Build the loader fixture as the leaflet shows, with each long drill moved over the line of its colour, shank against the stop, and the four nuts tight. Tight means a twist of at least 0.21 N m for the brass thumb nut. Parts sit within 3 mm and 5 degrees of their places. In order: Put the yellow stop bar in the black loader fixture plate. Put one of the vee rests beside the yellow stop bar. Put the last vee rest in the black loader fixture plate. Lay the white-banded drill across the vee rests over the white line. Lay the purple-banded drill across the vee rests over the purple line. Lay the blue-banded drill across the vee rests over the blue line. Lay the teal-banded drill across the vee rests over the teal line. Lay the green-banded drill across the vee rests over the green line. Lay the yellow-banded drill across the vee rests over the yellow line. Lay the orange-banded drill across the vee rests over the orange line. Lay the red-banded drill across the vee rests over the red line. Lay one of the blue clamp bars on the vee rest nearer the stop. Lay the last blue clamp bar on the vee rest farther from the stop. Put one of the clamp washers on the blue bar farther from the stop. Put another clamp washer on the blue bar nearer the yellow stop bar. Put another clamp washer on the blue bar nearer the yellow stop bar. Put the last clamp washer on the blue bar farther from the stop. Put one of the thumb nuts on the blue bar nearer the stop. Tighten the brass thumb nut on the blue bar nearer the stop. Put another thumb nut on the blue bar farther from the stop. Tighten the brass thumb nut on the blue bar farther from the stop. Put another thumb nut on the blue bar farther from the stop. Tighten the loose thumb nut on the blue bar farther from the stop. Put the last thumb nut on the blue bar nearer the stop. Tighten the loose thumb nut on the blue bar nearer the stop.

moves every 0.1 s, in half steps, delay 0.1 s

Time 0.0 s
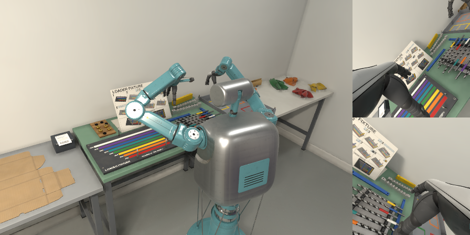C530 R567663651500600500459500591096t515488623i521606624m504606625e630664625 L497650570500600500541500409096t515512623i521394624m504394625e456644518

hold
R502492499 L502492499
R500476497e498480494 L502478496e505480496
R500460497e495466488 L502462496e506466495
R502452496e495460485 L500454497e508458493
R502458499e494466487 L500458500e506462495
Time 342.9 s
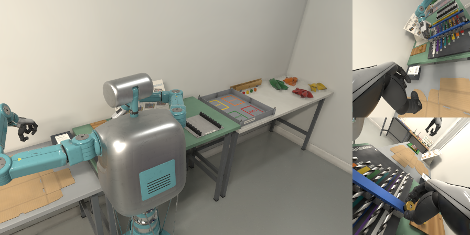C530 R415719595500600500409500458018t510530623i524561624m507565625e506667608 L325682506499600499482499402016t517475606i517431608m506457574e345658423

R498498504500530500500t513539481
R498498504500532500500e508484501
R498498504500532500500
R498498504501530502500t515539481m494476489
R498498504501520502500t516539480m494476488
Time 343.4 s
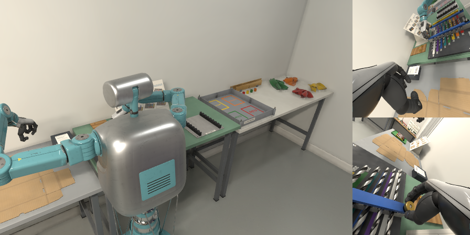C530 R415720595500600499401500483017t508530623i526560624m511566625e509664608 L325682506499600499482499402016t517475606i517431608m506457574e345658423

hold
Rt517539480
hold
hold
R498498504500514500500t518539480
R498498504500526500500
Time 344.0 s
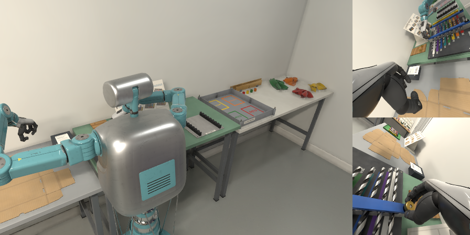C530 R415720595500600499400500491017t509530623i526560624m508565625e510664608 L325682506499600499482499402016t517475606i517431608m506457574e345658423

R498498504500520500500
R498498504500510500500
Rt518539479i495484493
hold
hold
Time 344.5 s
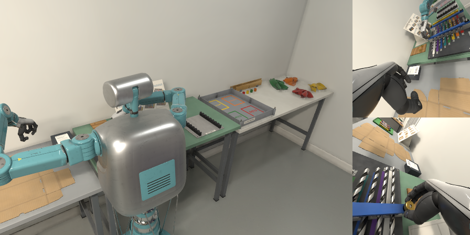C530 R415719595500600499400500503017t511530623i526560624m508565625e510664608 L325682506499600499482499402016t517475606i517431608m506457574e345658423

Rt510522493i497491497m498487495
Rt499500500i500499500m500499500
R500498503502502499500t499499500i501500500m500501500
Rt500499500i501501500m501502500
Rt501499499i500502499m500502499
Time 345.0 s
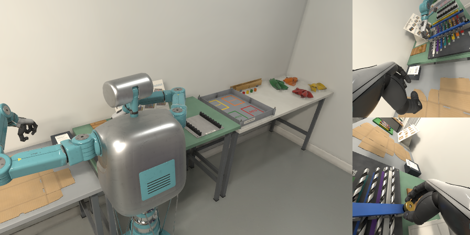C530 R415719595500600499400500503022t510528624i526562625m507567626e510664608 L325682506499600499482499402016t517475606i517431608m506457574e345658423

R500500503t500498499i500502499m500502499
Rt502492500i500509500m500507500
Rt503493501i499510501m499505501
Rt503495501i497508501m499503500
Rt502499501i497502501
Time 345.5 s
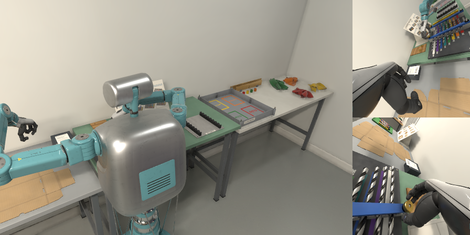C530 R415719595500600500400500503036t513521624i526572625m507573625e510663608 L325682507499600499482499402016t517475606i517431608m506457574e345658423

Rm500499500
Rt501501500
R498488501
R496466501
R475452508500498500500e479472500
R442452521500494500500e446472499
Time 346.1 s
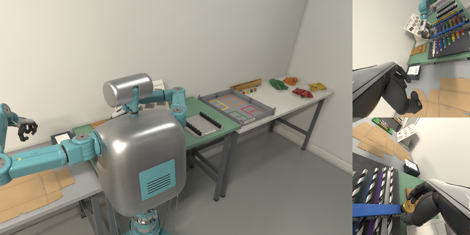C530 R414716595500600500400500503036t515521624i524572626m507572625e509662608 L325682507499600499482499402016t517475606i517431608m506457574e345658423

R415466534500492500500t500501500i500499500
R402486540502490499500
R402510540503490500500m500499500
R407534536501492502500
R426552530501494502500
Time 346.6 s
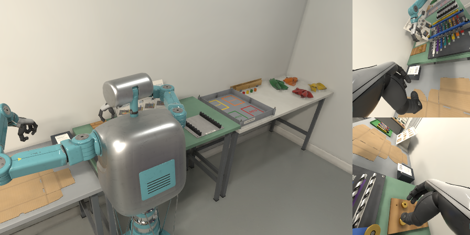C530 R394710603501600500400501496035t515522624i524572626m507572625e489660606 L325682507499600499482499402016t517475606i517431608m506457574e345658423

R449562520
R469558513501498502500
R484544509
R493526504
hold
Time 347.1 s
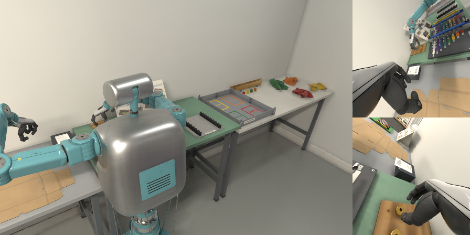C530 R381723608501600500400501493034t515522624i524572626m507571625e475669601 L325682507499600499482499402016t517475606i517431608m506457574e345658423

R500504500
hold
hold
R500512497e500498500
R500526497500498500500
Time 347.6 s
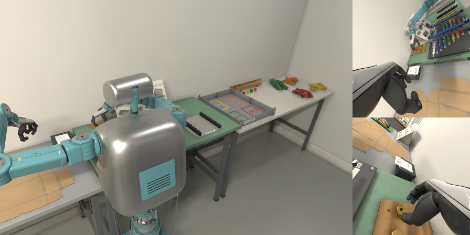C530 R381725609500600500400500493034t515522624i524572626m507571625e475670600 L325682507499600499482499402016t517475606i517431608m506457574e345658423

R500534497
R500536497
R500528497
R502520499
R500510500
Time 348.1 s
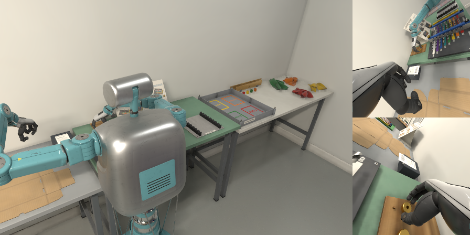C530 R381732608500600500400500492034t515522624i524572626m507571625e474674600 L325682507499600499482499402016t517475606i517431608m506457574e345658423

hold
hold
Rt500502500i500497500m500497500
Rt500504500i500495500m500495500
Rt500504500i500495500m500495500
Rt500504500i500494500m500495500
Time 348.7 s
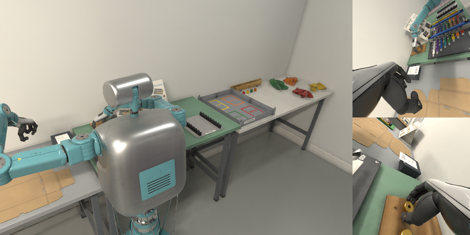C530 R381734608500600500400500492030t515524624i524569626m507569625e474674599 L325682507499600499482499402016t517475606i517431608m506457574e345658423

Rt500504500i500494500m500495500
Rt500504500i500494500m500497500
Rt500501499i500499499m500499499
Rt501506499i500498499m500497499
Rt501509498i499497499m499496498
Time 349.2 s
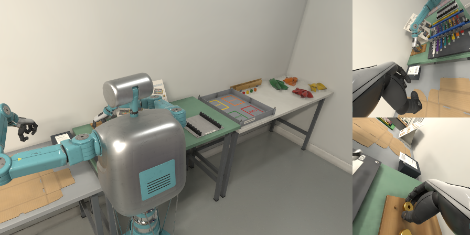C530 R381733608500600500400500492023t515526625i524563626m507565626e474674599 L325682506499600499482499402016t517475606i517431608m506457574e345658423

Rt501507499i499498500m500497499
Rt500507499i499496499m500496499
hold
R500492500
R500474500
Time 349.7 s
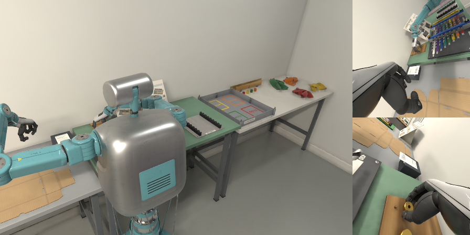C530 R381733608500600500400500492022t515527625i524563626m507564626e474674599 L325682507499600499482499402016t517475606i517431608m506457574e345658423

R500456500
R500448500
R500452500t501508498
R500462500t501509498
R500478500t501510497m499495498
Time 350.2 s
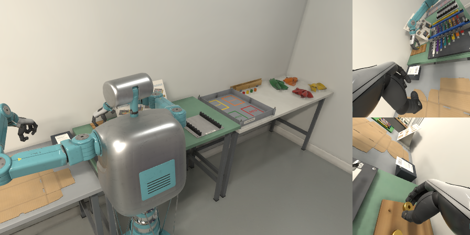C530 R381724608500600500400500492022t515527625i524563625m507564626e475669601 L325682507499600499482499402016t517475606i517431608m506457574e345658423

R500490500i500496499
hold
Rm500495498
hold
B499500500
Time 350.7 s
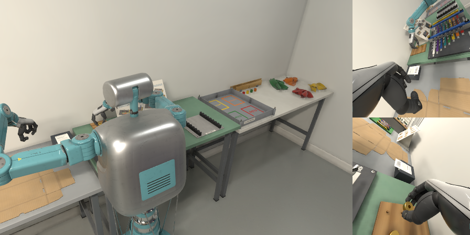C530 R381721608500600500400500492021t515528624i524563625m506564626e475668601 L325682507499600499482499402016t517475606i517431608m506457574e345658423

B490500500
B476500500
B465500500
B464500500
B474500500
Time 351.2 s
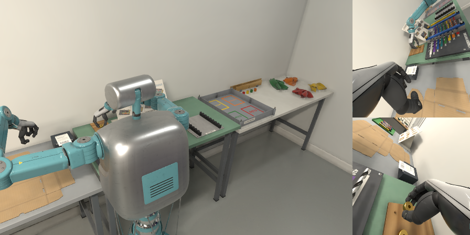C530 R386721601500600500400500492021t515528624i524563625m506564626e480668594 L330682499500600499481499402016t517475606i517431608m506457574e350658415

B489500500
R497504505500500500500
hold
hold
hold
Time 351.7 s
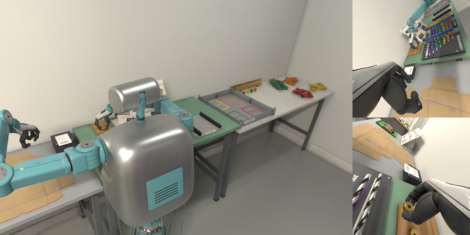C530 R390721595500600500400500492021t515528624i524563625m506564626e484668588 L334682494500600499482499402016t517475606i517431608m506457574e354658410

hold
hold
R514482488500494500500
R530462474500486500500
R551448456500476500500
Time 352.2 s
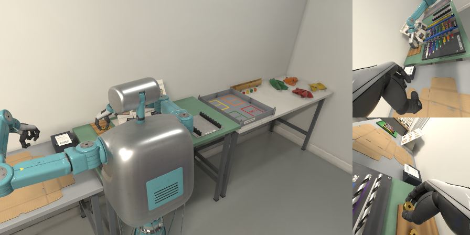C530 R390720594500600500400500490021t515528624i524563625m506564626e485668589 L334682494500600499482499402016t517475606i517431608m506457574e354658410

R568448441500468500500
R579458432499462498500i499495499e565484520
R583474428499460498500e564490516
R585488427499458498500e561498513
R586496425499458498500e558506508
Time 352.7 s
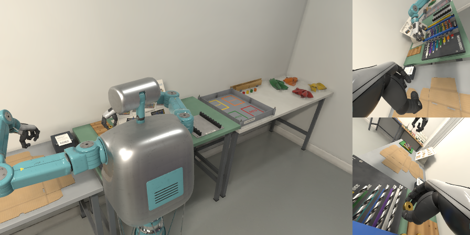C530 R408709579499600501407500463021t515528624i524563626m506564626e501663594 L334682494500600499482499402016t517475606i517431608m506457574e354657410

R585500424499458498500e552508505
R585500424499460498500e551508504
R586502425497460497500e547508502
R585502427497458497500e540506500
R583504428499458498500e537508500
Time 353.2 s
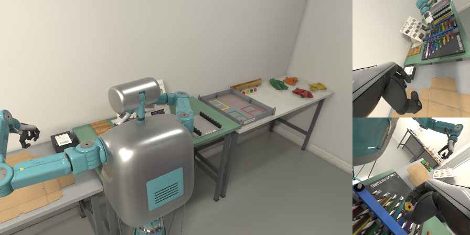C530 R430708560499600501426500433021t515528624i524562626m506564626e515665595 L334682494500600499482499402016t517475606i517431608m506457574e354658410

R580510428499460498500e534510500
R571516436499466498500e527512498
R561518448499470498500e519512497
R544516462499478498500e511510498
R529512475499486498500
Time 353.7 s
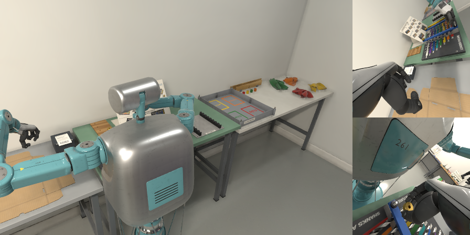C530 R449711543499600501452500412021t515528624i524562626m506564626e523667595 L334682494500600499482499402016t517475606i517431608m506457574e354657410

R512506487
R505502496499498498500
R500500500
hold
hold
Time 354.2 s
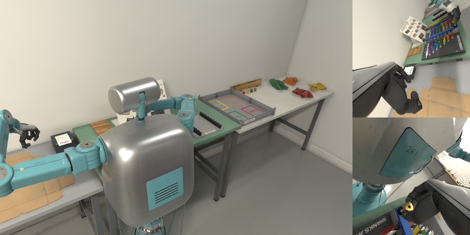C530 R453712540500600500457500410021t515528624i524562626m506564626e524668595 L334682494499600499482499402016t517475606i517431608m506457574e354658410

R500508500
R500516500
R500516500
R500514500
R500514500
